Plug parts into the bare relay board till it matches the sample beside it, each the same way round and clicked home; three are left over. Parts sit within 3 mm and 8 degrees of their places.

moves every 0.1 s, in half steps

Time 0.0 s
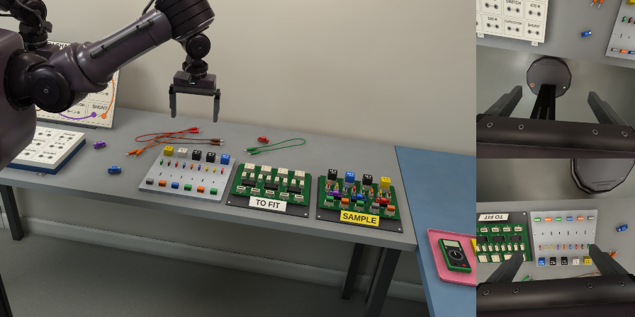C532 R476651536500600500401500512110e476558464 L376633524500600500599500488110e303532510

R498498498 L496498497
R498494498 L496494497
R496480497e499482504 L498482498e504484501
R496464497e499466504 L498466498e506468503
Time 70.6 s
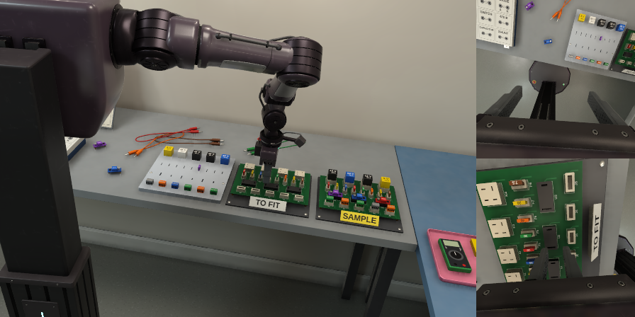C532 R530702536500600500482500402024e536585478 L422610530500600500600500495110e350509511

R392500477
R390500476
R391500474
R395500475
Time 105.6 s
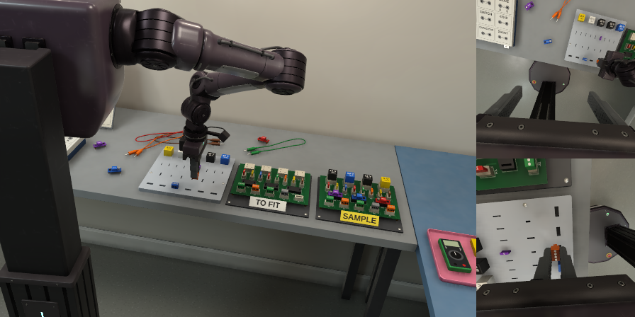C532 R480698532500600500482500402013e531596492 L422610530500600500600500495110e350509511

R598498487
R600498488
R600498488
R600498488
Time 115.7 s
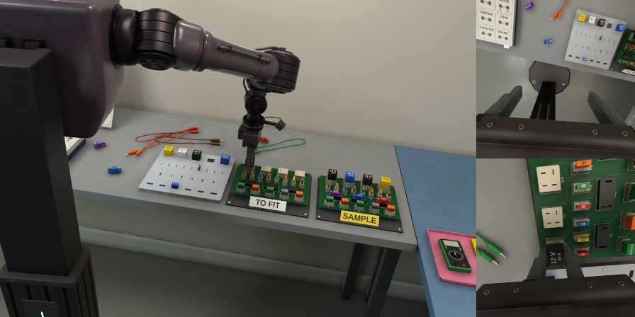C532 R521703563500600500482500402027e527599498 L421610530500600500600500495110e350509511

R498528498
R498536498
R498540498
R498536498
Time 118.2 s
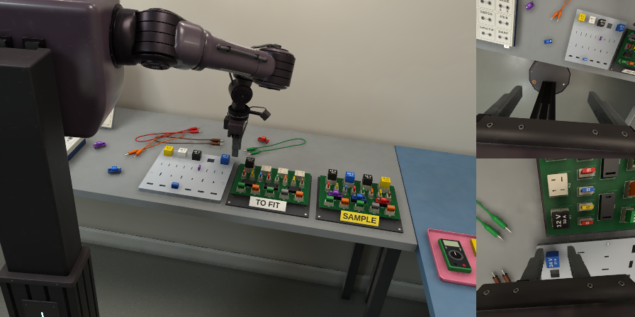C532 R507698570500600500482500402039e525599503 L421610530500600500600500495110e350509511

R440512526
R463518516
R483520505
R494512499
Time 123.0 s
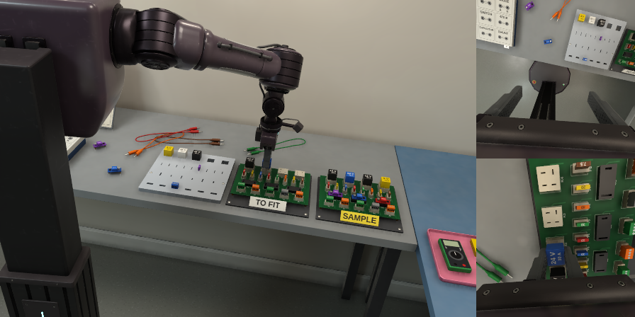C532 R534703561500600500482500402027e529597497 L422610530500600500600500495110e350509511

R496522497
R496528497
R496536497
R496542497
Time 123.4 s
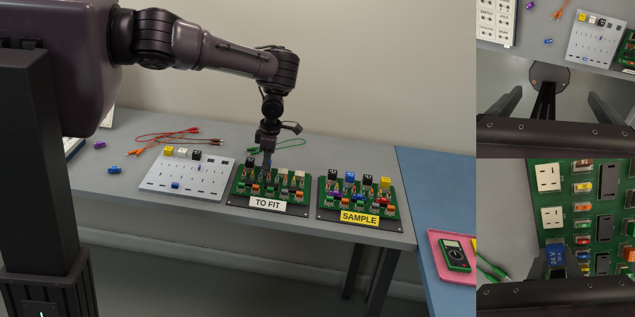C532 R534705561500600500482500402027e527598498 L421610530500600500600500495110e350509511

R496536497
R496532497
R496516497
R496498497
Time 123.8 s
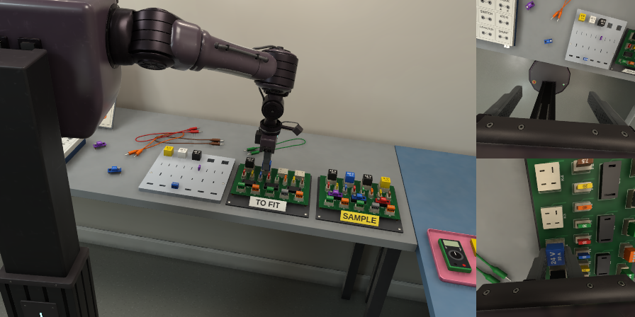C532 R534705561500600500482500402027e527598498 L421610530500600500600500495110e351509512

R496494497
R496492497
hold
hold
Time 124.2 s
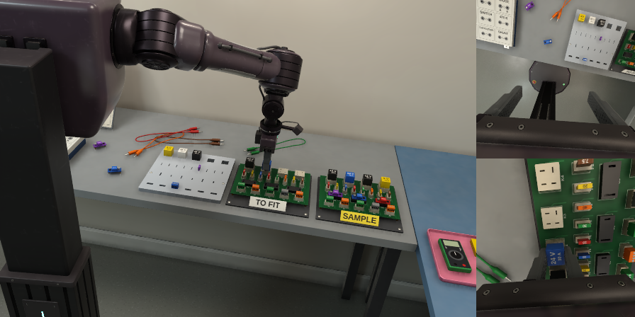C532 R534705561500600500482500402027e528598497 L422610531500600500600500495110e350509511

R496496497
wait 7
R498496498500500500512
hold
hold
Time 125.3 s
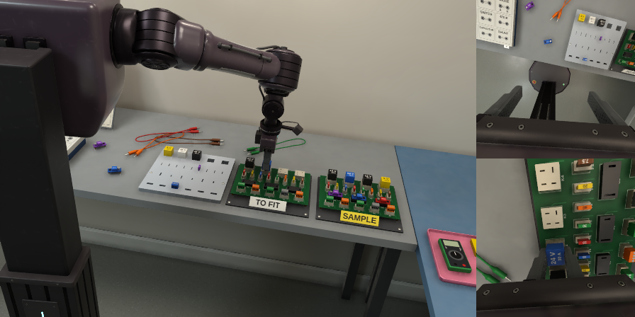C532 R534705561500600500482500402027e528598497 L422610530500600500600500495110e350509511

hold
hold
hold
hold
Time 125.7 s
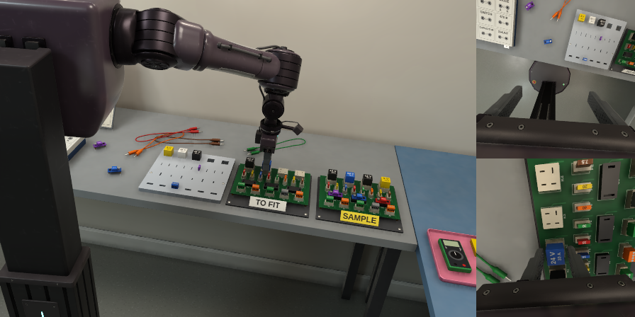C532 R534705561500600500482500402039e528598497 L422610530500600500600500495110e350509511

R496488497
R496472497
R481464503
R456466508
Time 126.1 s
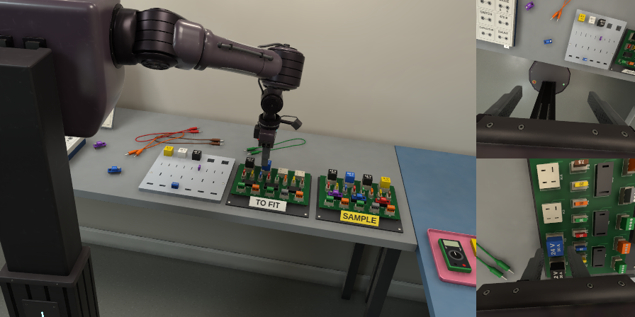C532 R532699561500600500482500402039e529596496 L422610530500600500600500495110e350509511

R430476518
R412488525
R404496527
R402500527
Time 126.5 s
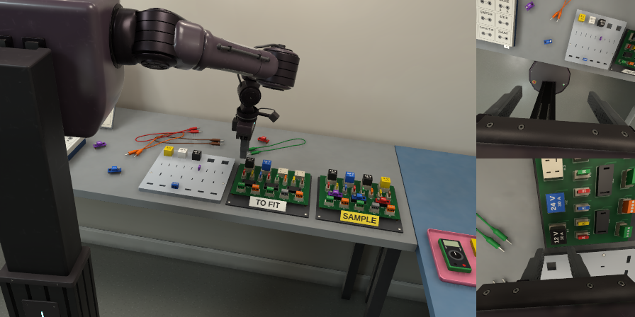C532 R513697567500600500482500402039e527597500 L422610531500600500600500495110e350509511

R402500525
R402498525
R402498525
R402500527
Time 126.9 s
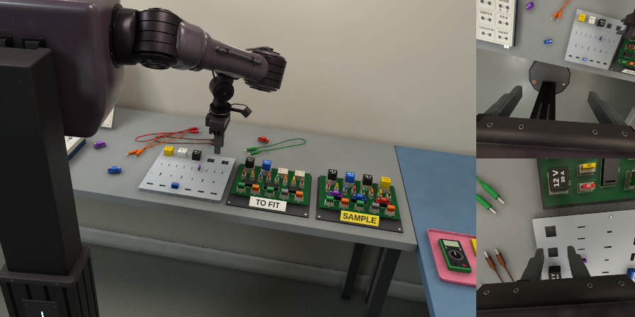C532 R491698572500600500482500402039e520602508 L422610530500600500600500495110e350509511

R408502526
R417506522e460512544
R441514514
R468520508
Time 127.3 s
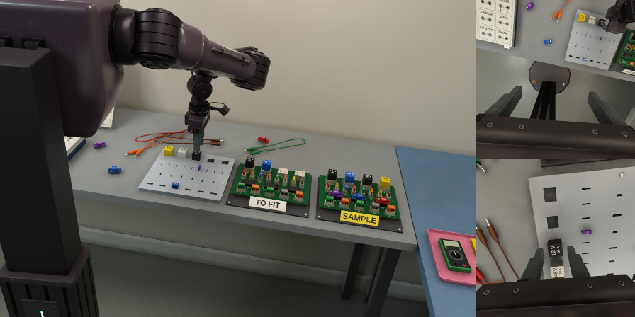C532 R476700577500600499482500402039e512606517 L421610531500600500600500495110e350509511

R486516501
R496508497
R498500498502498500500
hold
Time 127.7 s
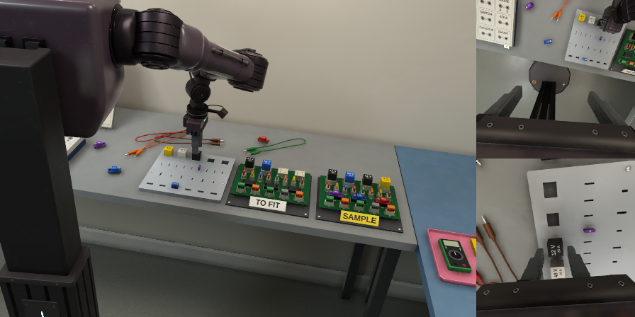C532 R475702577500600500483500402039e510607518 L422610530500600500600500495110e350509511

hold
R498508498
R498524498
R498530498
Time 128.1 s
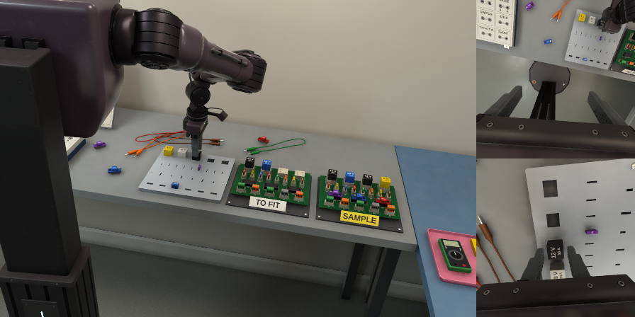C532 R475706577500600500483500401039e510608518 L422610530500600500600500495110e350509511

R498526498
R498516500
hold
hold
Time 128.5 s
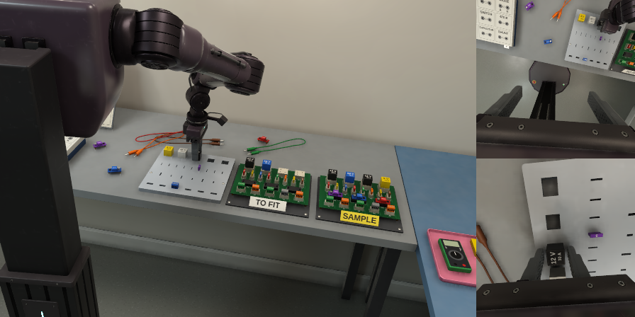C532 R475709577500600500483500401039e508609518 L422610530500600500600500495110e350509511

R498498498500502500461
R498498498
hold
hold
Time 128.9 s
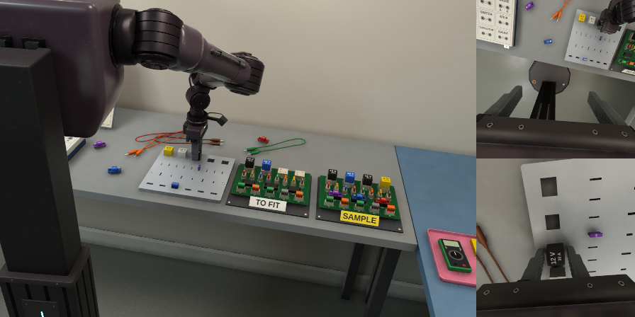C532 R475709577500600500482500402030e508610518 L422610530500600500600500495110e350509511

hold
hold
R498494498
R498478498
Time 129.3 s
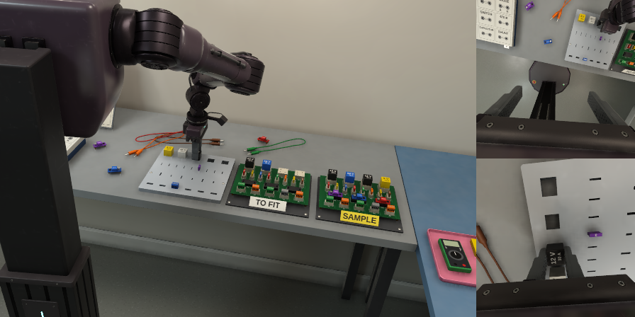C532 R475708577500600500482500402027e508609518 L422610530500600500600500495110e350509511

R500458498
R513436494
R533428488
R563446479
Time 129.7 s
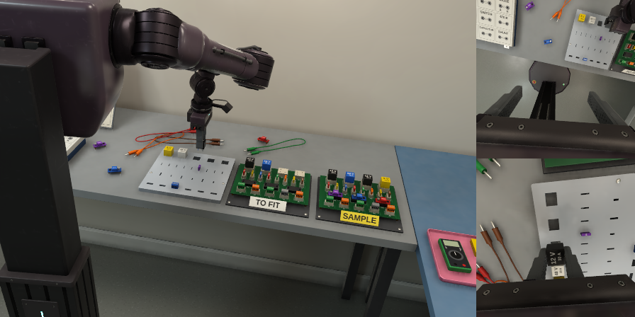C532 R481695576500600500482500402027e514605515 L421610530500600500600500495110e350509511

R590472472
R603488468
R603496468
R603498468
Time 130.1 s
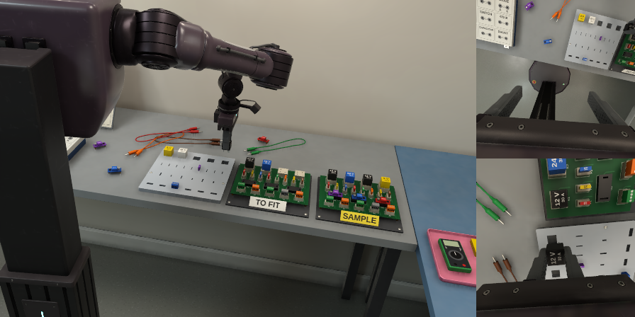C532 R504693570500600500482500402027e524599505 L422610530500600500600500495110e350509511

R603498470
R603498470
R603498468
R603498468
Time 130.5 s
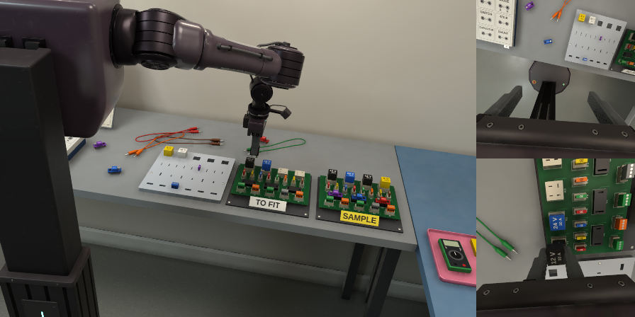C532 R527693564500600500482500402027e529595496 L422610530500600500600500495110e350509511

R603500468
R597506471500500498500
R580514476
R547524486
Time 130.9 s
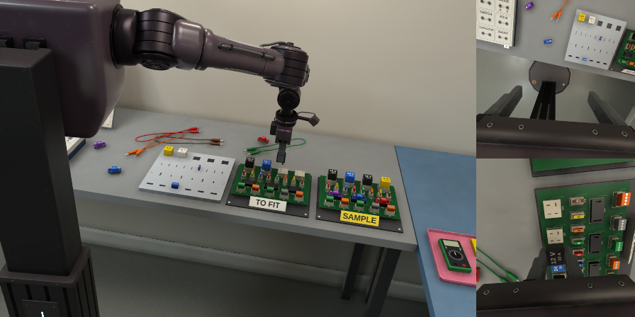C532 R547696559500600500482500402027e531594493 L422610530500600500600500495110e350509511

R518528493e491508517
R503518496
hold
hold
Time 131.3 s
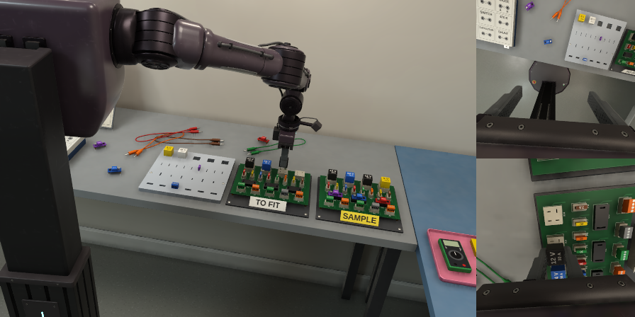C532 R548700558500600500482500402027e530595495 L422610531500600500600500495110e350509511

hold
R499504496
R499510496502500502500
R498510498
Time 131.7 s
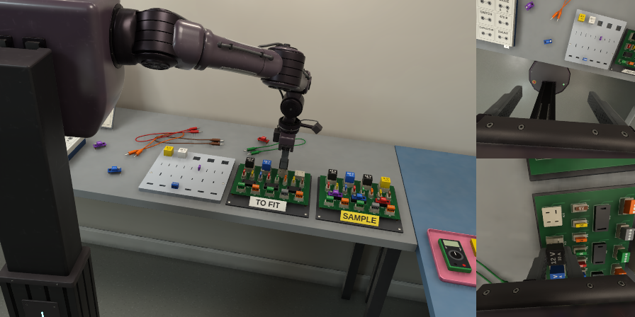C532 R548701558499600500482500402027e529595495 L422610530500600500600500495110e350509511

R498510498
R496514497
R496518497
R497522495
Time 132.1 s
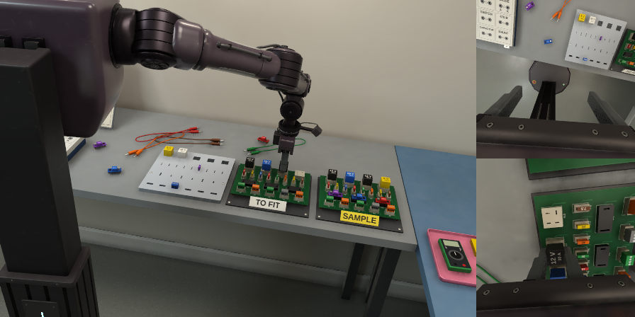C532 R548704558499600501482501402027e529597496 L421610530500600500600500495110e350509511

R497528495
R497536495
R497542495
R497538495
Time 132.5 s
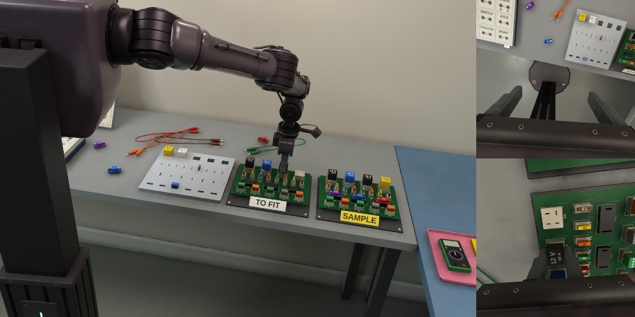C532 R548705558500600501482501402027e527598498 L421610530500600500600500495110e351509512

R497532495
R497514495
R497496495
R497492495
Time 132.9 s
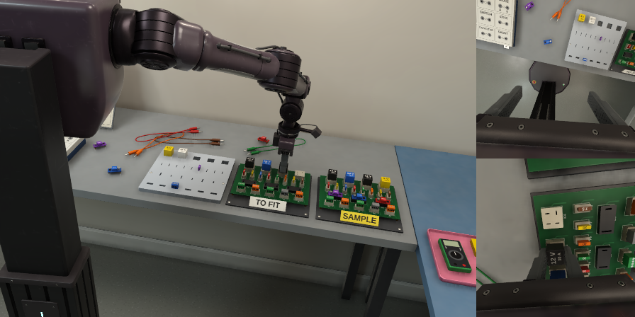C532 R548705558499600500482500402027e528598497 L422610531500600500600500495110e350509511

hold
hold
hold
R496496497
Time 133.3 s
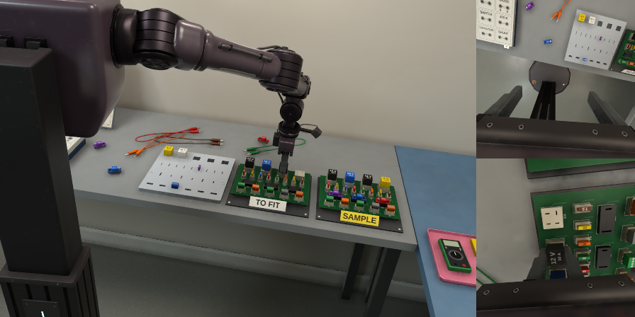C532 R548705558499600500482500402027e528597496 L422610531500600500600500495110e350509511

hold
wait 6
R496496497500500500512
hold
hold
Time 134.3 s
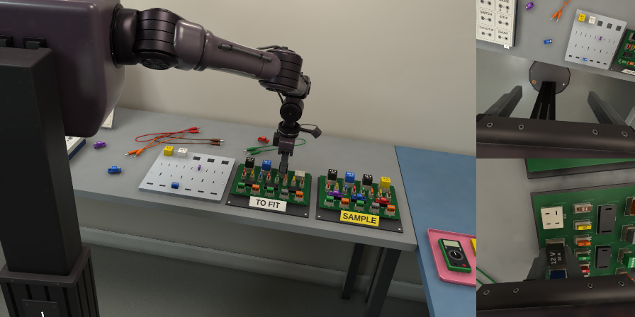C532 R548705558499600500482500402027e528597497 L422610530500600500600500495110e350509511

hold
hold
R498488498
R498470498
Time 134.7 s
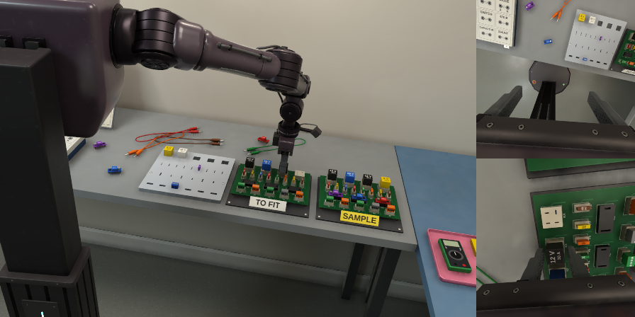C532 R548704558499600500482500402039e528597496 L422610530500600500600500495110e350509511

R479462502
R450466509
R422476516
R405488521
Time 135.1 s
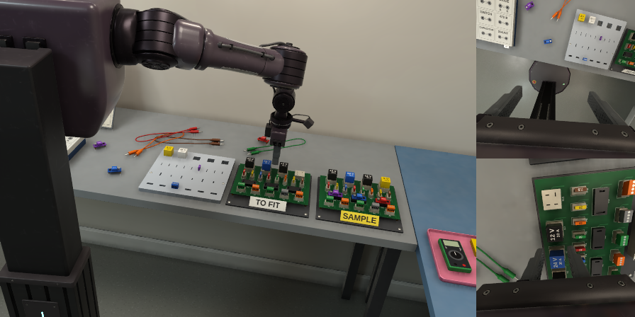C532 R539697560499600501482500402039e530594494 L422610530500600500600500495110e350509511

R396498524
R394500524
R396500524
R396500524
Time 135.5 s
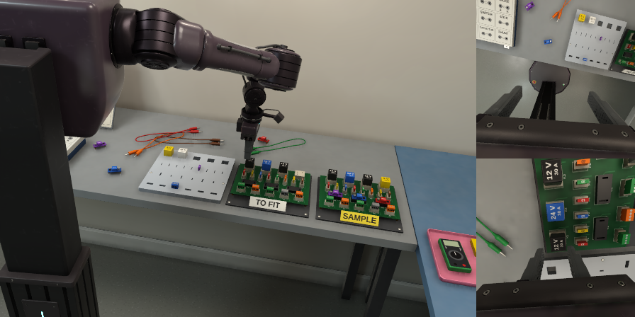C532 R516697566499600500482500402039e527598499 L422610531500600500600500495110e350509511

R396498524
R396498524
R396498524e464518550
R396498524
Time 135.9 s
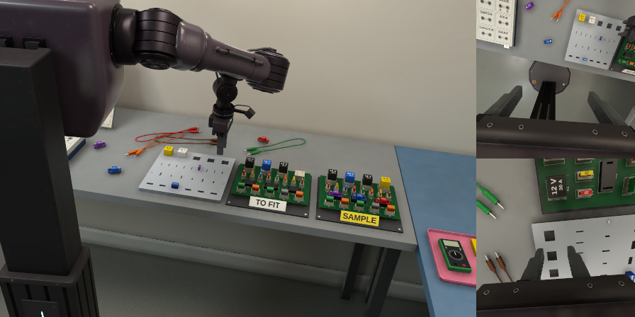C532 R494697571499600500482500402039e521602507 L422610530500600500600500495110e350509511

R398498526500498498500
R396500524
R396498524500500500500
R398498522
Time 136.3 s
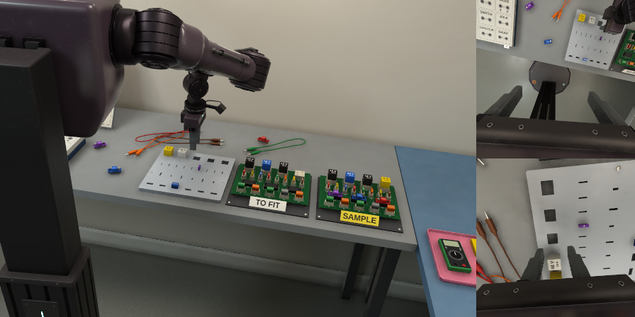C532 R471698577500600500483500402039e510607518 L422610530500600500600500495110e350509511

R402502523e437500556
R411506521e438496552
R434512515
R460522505
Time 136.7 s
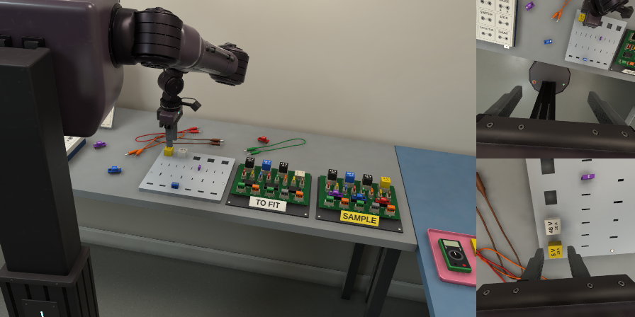C532 R452699581500600500482500402039e498608527 L421610531500600500600500495110e350509511

R484518501
hold
hold
hold
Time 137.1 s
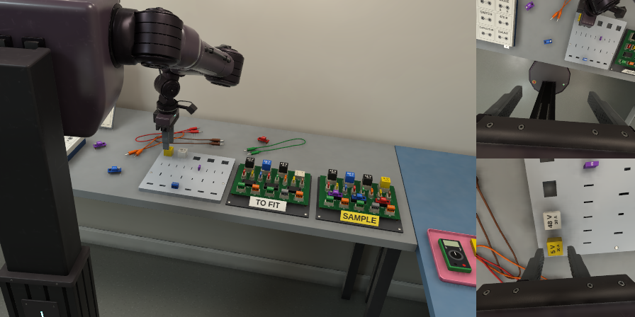C532 R451702581500600500482500402039e496609528 L422610530500600500600500495110e350509511

R498502498
R500516498
R500528498
R500530498
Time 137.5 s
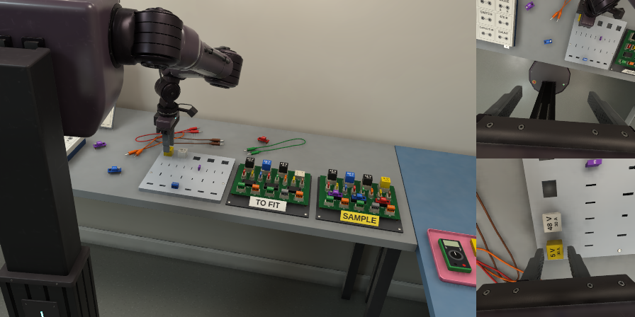C532 R451705581500600500482500402039e495610528 L422610530500600500600500495110e350509511

R498524500
R498512498
hold
hold
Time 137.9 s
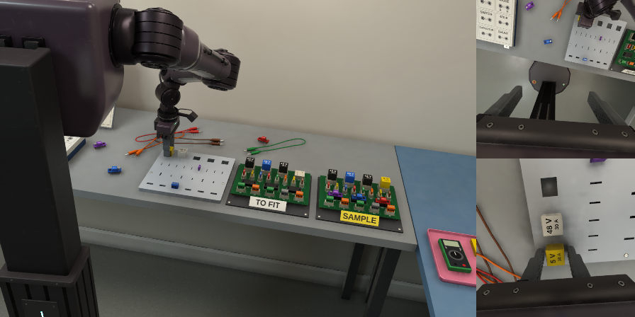C532 R451709582500600500483500402039e493611528 L422610530500600500600500495110e350509511

R498498498500500498461
hold
hold
hold
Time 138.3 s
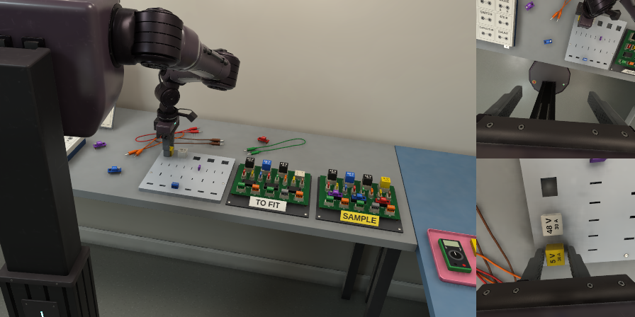C532 R451709582500600500483500402032e493611528 L422610530500600500600500495110e350509511

hold
hold
R498494498
R498482498
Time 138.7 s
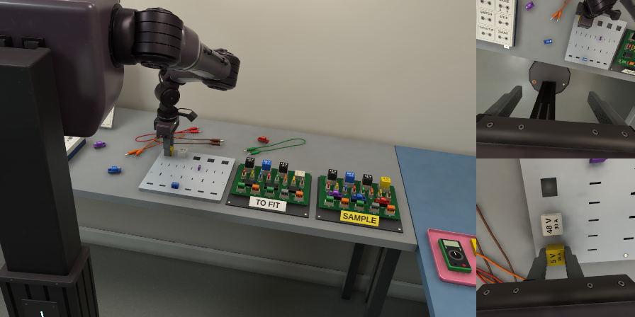C532 R451708581500600500483500402027e493611528 L422610530500600500600500495110e350509511

R500466498
R507444497
R519430493e530462503
R551440485e548452494
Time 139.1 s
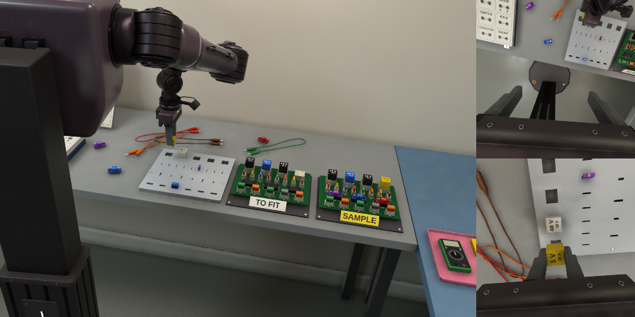C532 R454696581500600501483501402027e498606527 L421610530500600500600500495110e350509511

R579462478e560450480
R594482472e561466466
R599494471e556478457
R599500471e551482454
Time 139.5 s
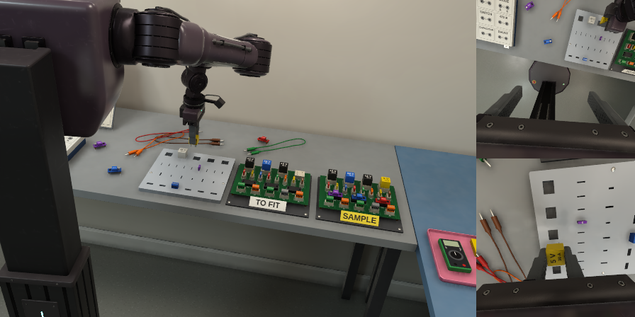C532 R476693576500600500482500402027e513598520 L422610530500600500600500495110e350509511

R598498473
R596496475
R598498473
R598498473
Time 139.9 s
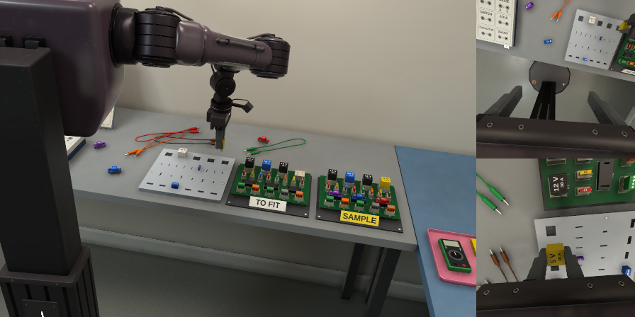C532 R498693571500600500483500402027e523594509 L422610530500600500600500495110e350509511

R598498473
R598498473
R598498473
R598496473
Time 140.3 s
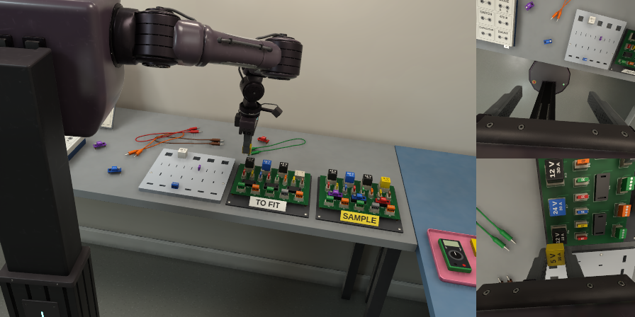C532 R520693565500600500483500402027e528591500 L422610530500600500600500495110e350509511

R596496473
R598498473
R598498473
R599498471
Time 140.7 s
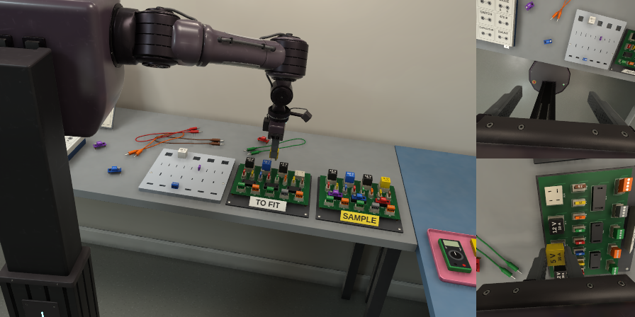C532 R542693560500600500483500402027e531589495 L422610530500600500600500495110e350509511

R596500473
R588506475
R571514480
R543524487
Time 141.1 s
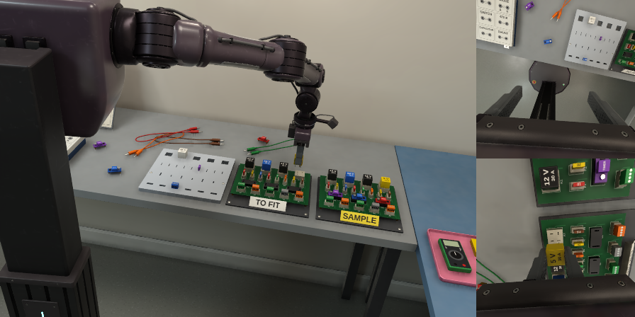C532 R561696556500600500482500402027e530591497 L422610530500600500600500495110e350509511

R518526493
R501516496
R496504497
hold
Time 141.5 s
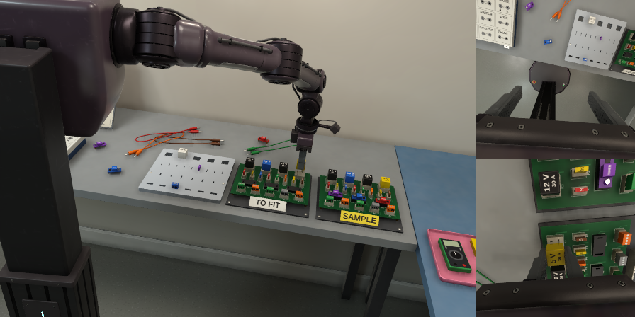C532 R562699556500600500483500402027e529593499 L422610531500600500600500495110e350509511

hold
R499504496
R498512498
R496514497
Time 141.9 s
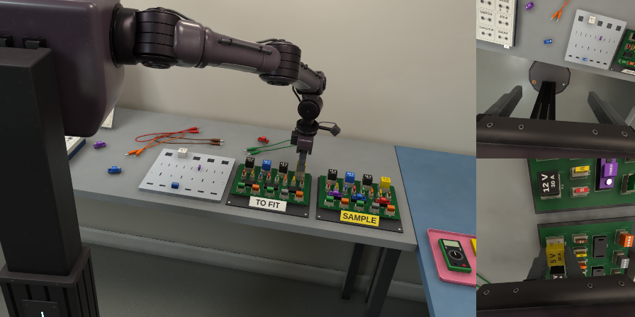C532 R562701556500600500483500402027e528594500 L422610530500600500600500495110e350509511

R496512497
R496512497
R496516497
R496522497
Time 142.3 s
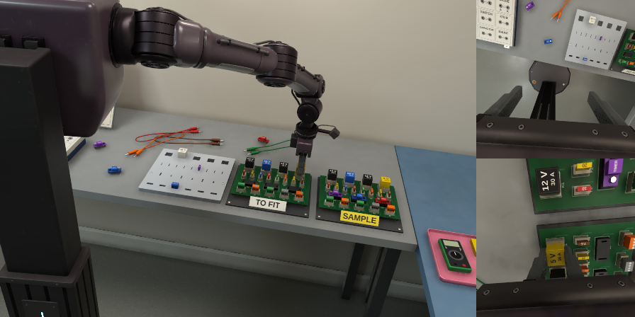C532 R562704556500600501482501402027e527596501 L421610530500600500600500495110e350509511

R496528497
R496536497e483520525
R497542495
hold
